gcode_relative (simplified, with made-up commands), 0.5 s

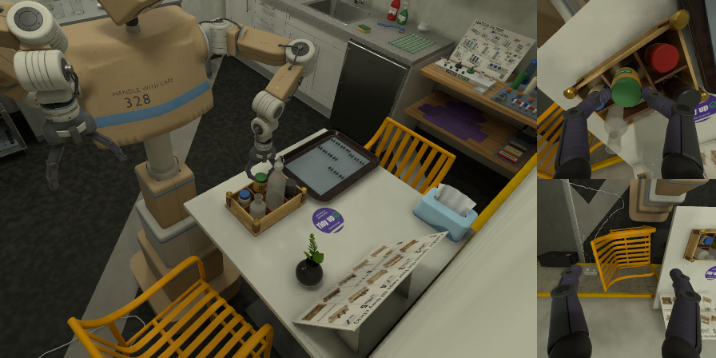R 337 -279 1406, 0 0 -100, 0 100 0, 126, tips 0 -74 146, 0 74 147. L 338 232 1076, 0 0 -100, 48 88 0, 39, tips 0 28 145, 0 -27 146. Base. Camera 976 -337 1947, -50 48 -72, 64 77 6

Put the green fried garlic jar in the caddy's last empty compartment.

T2 G91 G1 X0.2 Y-0.7 Z-41.9 A0.0 B0.0 C0.0 S23.8
